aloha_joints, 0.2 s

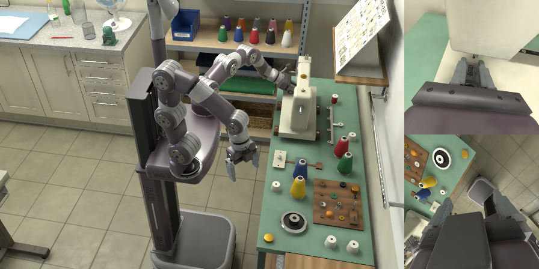R joints 14 -16 7 131 0 50 30, 298 -247 332, 13 -3 -99, -70 -71 -7, 94. L joints 62 73 12 57 -86 -52 -137, 493 638 79, 89 0 -46, 0 -100 0, 26. Torso joints 729. Base. Camera 405 -1246 1418, -18 72 -67, 98 21 -4
[1.087, 1.274, 0.217, 0.995, -1.509, -0.903, -2.392, 0.27, 0.249, -0.279, 0.124, 2.284, 0.004, 0.874, 0.527, 1.00, 0.729, 0.000, 0.000, 0.000]

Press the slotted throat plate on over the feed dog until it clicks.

[1.087, 1.281, 0.216, 0.989, -1.511, -0.901, -2.390, 0.27, 0.245, -0.279, 0.124, 2.284, 0.002, 0.875, 0.532, 1.00, 0.729, 0.000, 0.000, 0.000]
